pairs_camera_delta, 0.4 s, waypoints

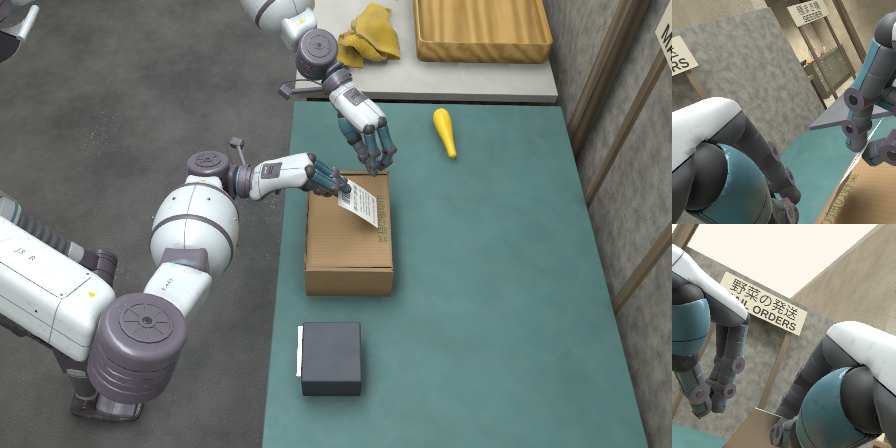R 6 -66 1252, 81 33 48, 57 -29 -77, 0, tips 22 52 153, 25 69 154, 9 55 81. L 77 -120 1301, 27 83 48, -62 -23 75, 0, tips 21 -49 153, 30 -64 154, 6 -63 154. Base. Camera 1168, 0 -58 -81

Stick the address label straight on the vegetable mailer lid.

R: position x=-15 y=+23 z=+30 rotation rx=+0.0 ry=-2.6 rz=+1.7 thumb thumb_x=+1 thumb_y=+5 thumb_z=-1 index index_x=+0 index_y=-4 index_z=-1 middle middle_x=+0 middle_y=+0 middle_z=-1 | L: position x=+0 y=+1 z=-1 thumb thumb_x=+1 thumb_y=-2 thumb_z=-1 index index_x=-1 index_y=+2 index_z=+0 middle middle_x=+0 middle_y=+0 middle_z=+0 | base forward=+0 left=+0 turn_left=+0.0
